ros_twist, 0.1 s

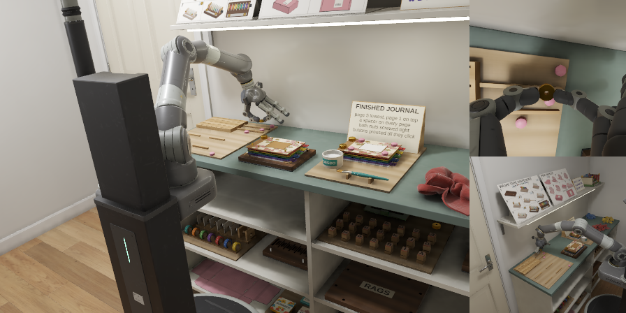R 768 150 867, 25 -16 -96, 5 -98 17, 20, tips 0 -24 157, 30 118 163, 0 19 160, -30 117 163. Base. Camera -722 -909 1435, 71 60 -37, 61 -79 -11

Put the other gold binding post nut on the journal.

twist: {linear: {x: -0.103, y: -0.053, z: 0.000}, angular: {x: -0.33, y: 0.34, z: 1.27}}
gripper: {position: 0.005}
thumb: {thumb_x: 0.000, thumb_y: 0.000, thumb_z: 0.000}
index: {index_x: 0.000, index_y: 0.000, index_z: 0.000}
middle: {middle_x: 0.000, middle_y: 0.000, middle_z: 0.000}
ring: {ring_x: 0.000, ring_y: 0.000, ring_z: 0.000}
cmd_vel: {linear: {x: 0.000, y: 0.000}, angular: {z: 0.00}}
